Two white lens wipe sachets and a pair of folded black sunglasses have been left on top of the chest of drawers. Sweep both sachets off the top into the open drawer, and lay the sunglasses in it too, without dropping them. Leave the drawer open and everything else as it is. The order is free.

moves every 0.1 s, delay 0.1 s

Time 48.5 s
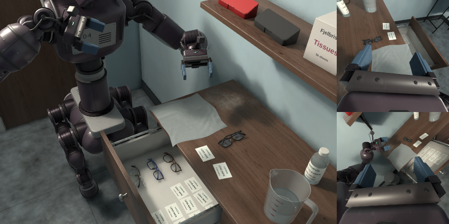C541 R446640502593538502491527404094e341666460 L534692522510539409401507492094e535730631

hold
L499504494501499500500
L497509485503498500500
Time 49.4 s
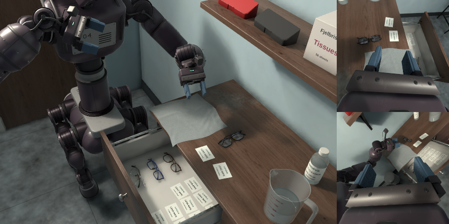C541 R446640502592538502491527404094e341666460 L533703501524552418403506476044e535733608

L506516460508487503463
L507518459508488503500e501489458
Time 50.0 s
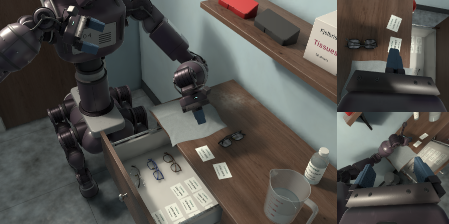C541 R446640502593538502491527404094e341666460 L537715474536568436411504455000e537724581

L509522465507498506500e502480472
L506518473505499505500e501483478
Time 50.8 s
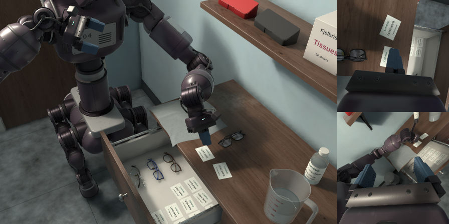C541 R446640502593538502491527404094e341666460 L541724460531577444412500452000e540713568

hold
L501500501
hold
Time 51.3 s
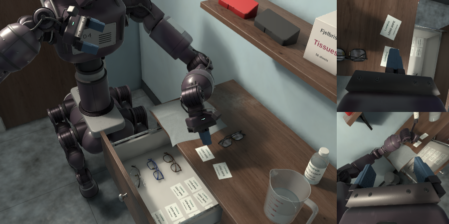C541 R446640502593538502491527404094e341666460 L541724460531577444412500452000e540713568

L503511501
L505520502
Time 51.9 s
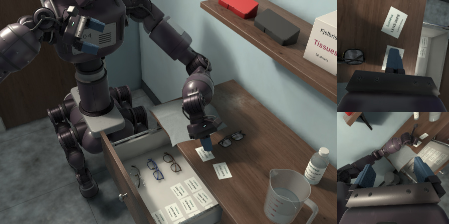C541 R446640502593538502491527404094e341666460 L543735461531577444412500452000e539716571

L499509500
hold
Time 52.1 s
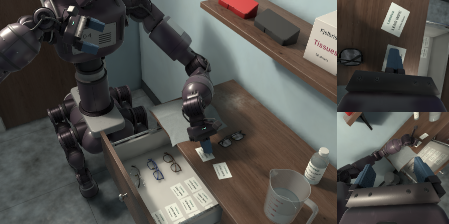C541 R446639502593538502491527404094e341666460 L543737461531576443412500452000e538717572

L500505500
hold
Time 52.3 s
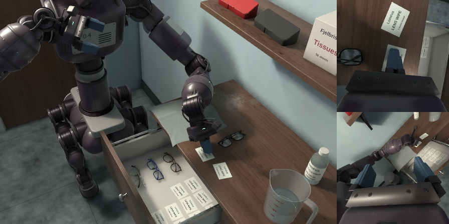C541 R446640502593538502491527404094e341666460 L543737461531576443412501452000e538717572

L499505499
L492504492
L485504484
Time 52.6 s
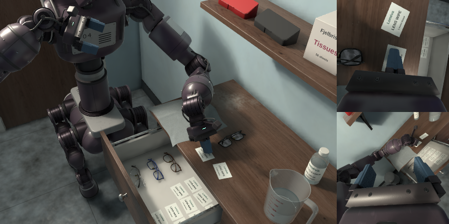C541 R446640502593538502491527404094e341666460 L543737461531576443412501452000e538717572

L479504477e493492478
L477504475e494488476
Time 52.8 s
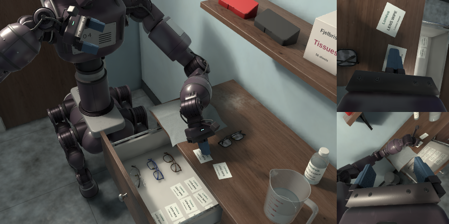C541 R446640502592538502491527404094e341666460 L540737458531576444412501452000e536717568

L479504477e494487477
L481504480e494488480
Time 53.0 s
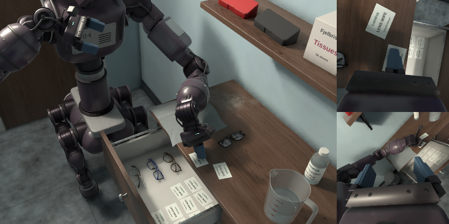C541 R446640502593538502491527404094e341666460 L535737453531576444412501452000e535714563

L483504481e493490481
L483503481e492490481
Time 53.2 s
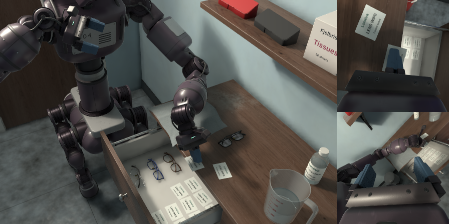C541 R446640502593538502491527404094e341666460 L531737448532576444412501452000e534712559

L485500482e494487481
L489495482e494486483
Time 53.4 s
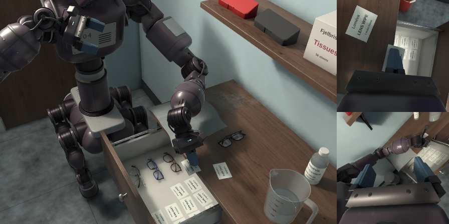C541 R446640502592538502491527404094e341666460 L528737445531576444412501452000e533710555

L501479485
L515468489499500500500
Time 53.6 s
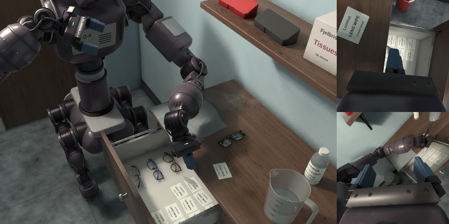C541 R446640502592538502491527404094e341666460 L526737441531577444412501452000e532707551

L534476496498500499500
L547491502497500499500
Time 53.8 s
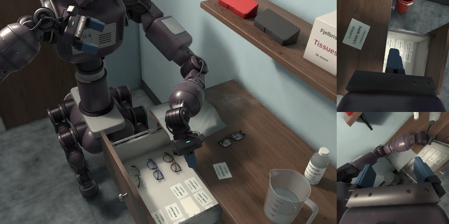C541 R446639502593538502491527404094e341666460 L528729438531576443412500452000e532703549

L553498504497500499500
L550498504497500498500
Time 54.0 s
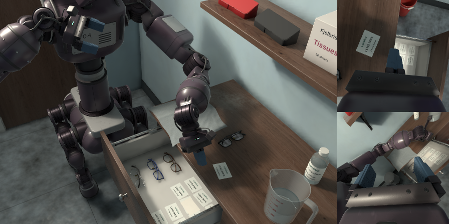C541 R446640502593538502491527404094e341666460 L538727439532575442412500452000e535701551

L540499504
L529500503498500499500
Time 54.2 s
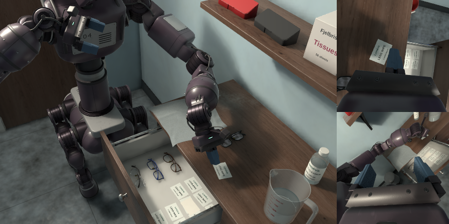C541 R446640502593538502491527404094e341666460 L549727439533573440412500452000e538699553

L515501501
hold
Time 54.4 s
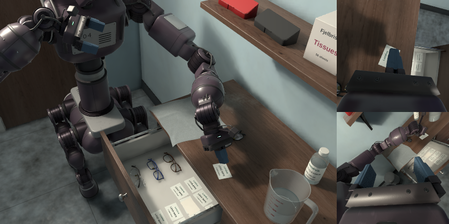C541 R446640502593538502491527404094e341666460 L555726440533572439412500452000e540698555

hold
hold
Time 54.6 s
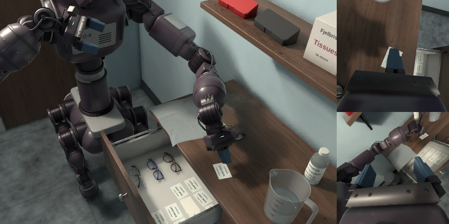C541 R446640502593538502491527404094e341666460 L556726440533572439412500452000e540698555

hold
L499501500
hold
L499501500
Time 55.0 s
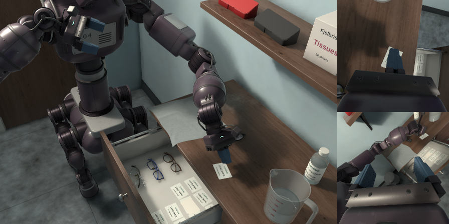C541 R446640502593538502491527404094e341666460 L556727440533572439412500452000e540698555

hold
hold
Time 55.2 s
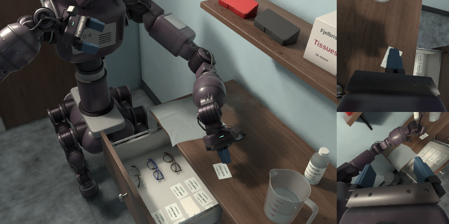C541 R446640502593538502491527404094e341666460 L556727440533572439412500452000e540698555

hold
L500508499
L499516499
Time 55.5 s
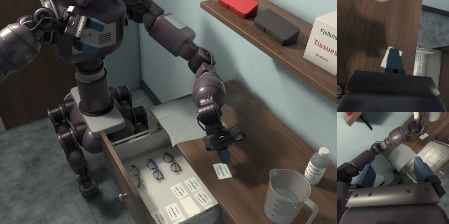C541 R446640502593538502491527404094e341666460 L556727440533572439412500452000e540698555

L499520499
L500518499
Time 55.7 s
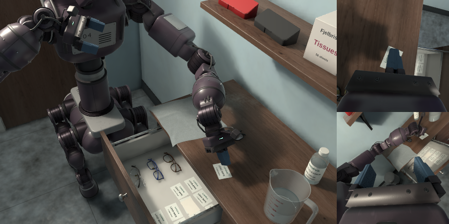C541 R446640502593538502491527404094e341666460 L556730440533572439412500452000e539700555

L499516499
L498513499
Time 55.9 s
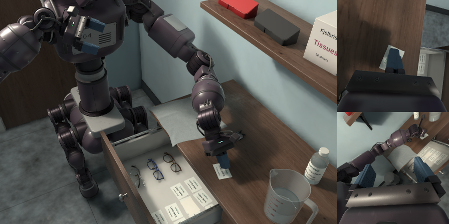C541 R446640502592538502491527404094e341666460 L556734440533572439412500452000e538701555

L490508496
L481505493
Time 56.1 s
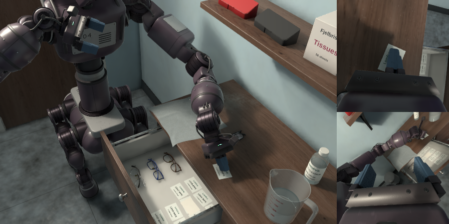C541 R446640502593538502491527404094e341666460 L556736439534572439412500452000e537702554

L472505490
L469505489
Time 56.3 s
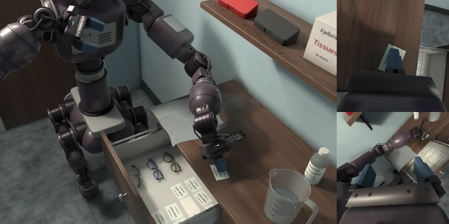C541 R446639502593538502491527404094e341666460 L553736439534571439412500452000e536703553

L470505490
L473505491
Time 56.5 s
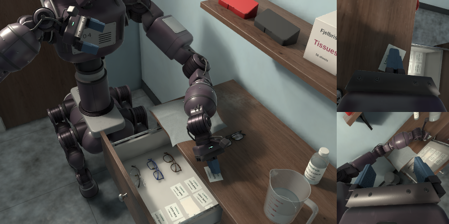C541 R446640502592538502491527404094e341666460 L546737436534571439412500452000e533703551

L476505491
L477504491e492498490
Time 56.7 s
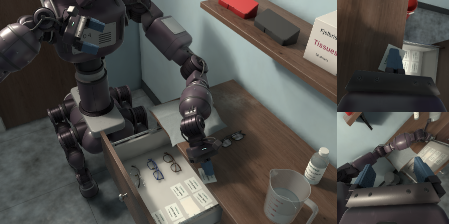C541 R446640502592538502491527404094e341666460 L540737434534571439412500452000e531704549

L477503492e495493490
L478501492e494493490
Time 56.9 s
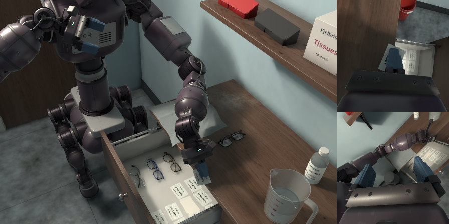C541 R446640502593538502491527404094e341666460 L536737432534572439412500452000e530703547

L483493494
L490483496
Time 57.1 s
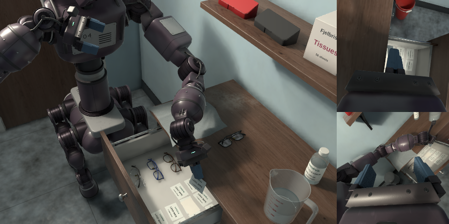C541 R446640502592538502491527404094e341667460 L532737431534572439412500452000e528702545

L496486498
hold
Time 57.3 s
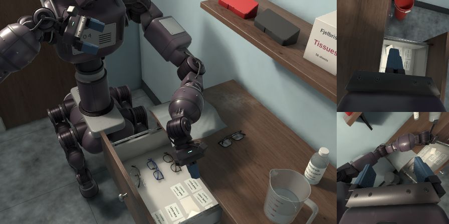C541 R446639502593538502491527404094e341666460 L529734430534572439412500452000e528701544

hold
hold
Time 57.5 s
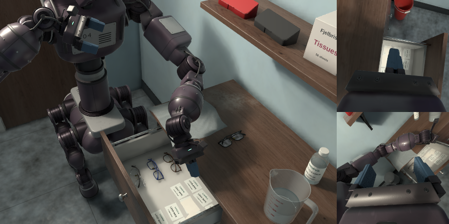C541 R446639502593538502491527404094e341666460 L528732430534572439412500452000e528700543

hold
hold
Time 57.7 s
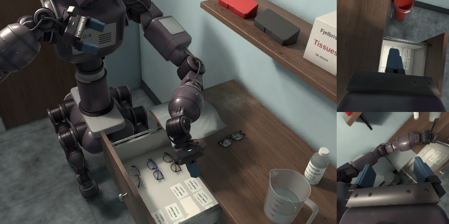C541 R446640502593538502491527404094e341666460 L528733429533572439412500452000e528700543

hold
L500500501
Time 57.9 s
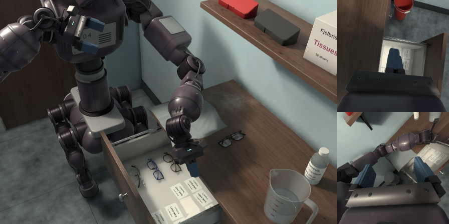C541 R446639502593538502491527404094e341666460 L528732430533572439412500452000e528700543

hold
hold
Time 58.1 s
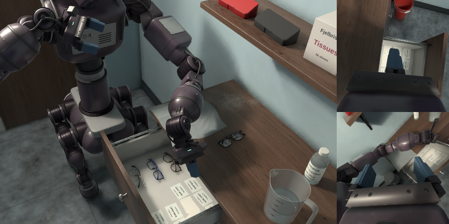C541 R446640502593538502491527404094e341666460 L528732430533572439412500452000e528700543

L501501500
hold
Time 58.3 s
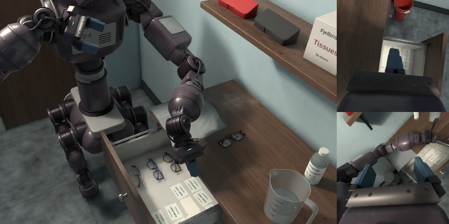C541 R446640502593538502491527404094e341666460 L528732430533572439412500452000e528700543

L502499502500503500540
L504496506501507500540
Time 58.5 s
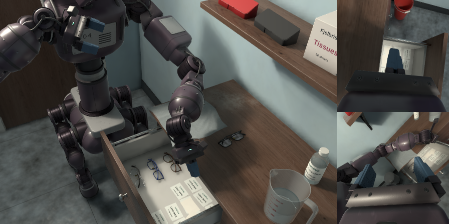C541 R446640502593538502491527404094e341666460 L529732430533572439412500452000e528700543

L507493510501511500540
L509491513501515500540
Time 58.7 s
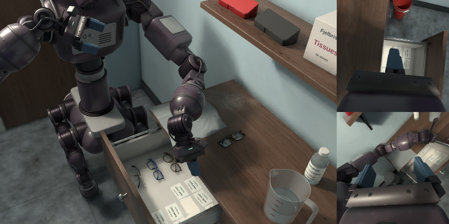C541 R446640502593538502491527404094e341666460 L529731431531572438410500456002e530700545

L511490515501518500540
L512490516502518500527
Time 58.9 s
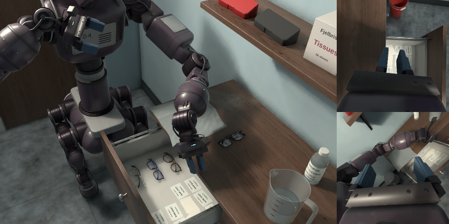C541 R446640502593538502491527404094e341666460 L531730433524572435406501466031e535699549

L512493517502518500500
L512495517502518500500
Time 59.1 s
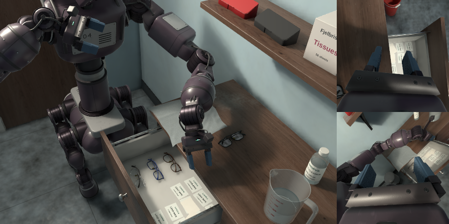C541 R446640502593538502491527404094e341666460 L534727437515573434402501479058e540697553

L514496519502518500500
L515496519502518500500
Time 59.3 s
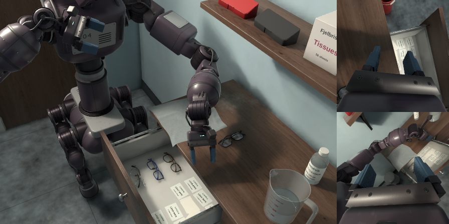C541 R446640502593538502491527404094e341666460 L536726441507574433400502492058e544695558

L515499521502518500500
L514500521501518500500
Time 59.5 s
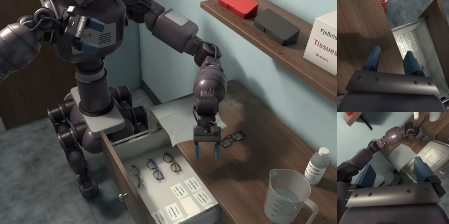C541 R446640502593538502491527404094e341666460 L539725445498575434400502506058e547694562

L515501521501519500500
L516500521502519500500
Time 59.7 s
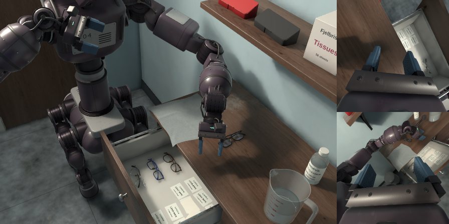C541 R446640502593538502491527404094e341666460 L542725449489575435402502519058e550693566

L515501522502518500500
L515501522502518500500
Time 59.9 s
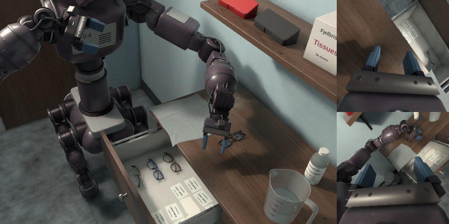C541 R446640502593538502491527404094e341666460 L546725454481576438405502532058e552692569

L516500522502518500500
L515500521501518500500
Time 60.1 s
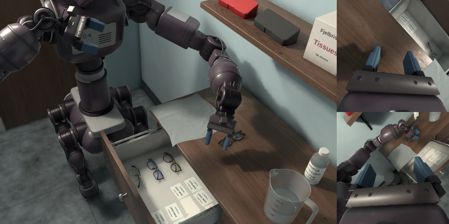C541 R446640502593538502491527404094e341666460 L549725459473577442410502545058e553692572

L515501522501518500500
L516501522502518500500
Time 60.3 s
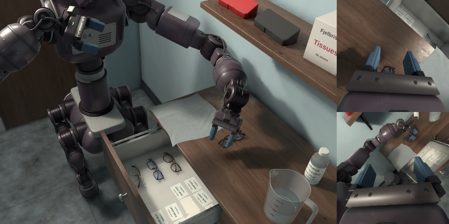C541 R446640502593538502491527404094e341666460 L552725463465577447417502556058e554692573

L516499522502518500500
L515500521501518499500
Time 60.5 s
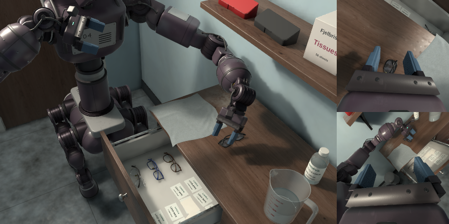C541 R446640502593538502491527404094e341666460 L556725468459578452425501567058e554691574

L513500519501516499500
L510500515501512500500
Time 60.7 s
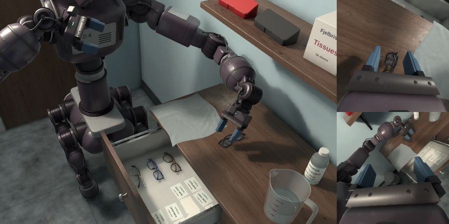C541 R446640502593538502491527404094e341666460 L559725473453578459435501576058e555690574

L506500509501507500500
hold
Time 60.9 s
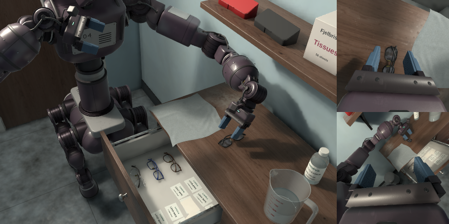C541 R446640502593538502491527404094e341666460 L561725476449578464443501582058e555689574

L501500500
hold
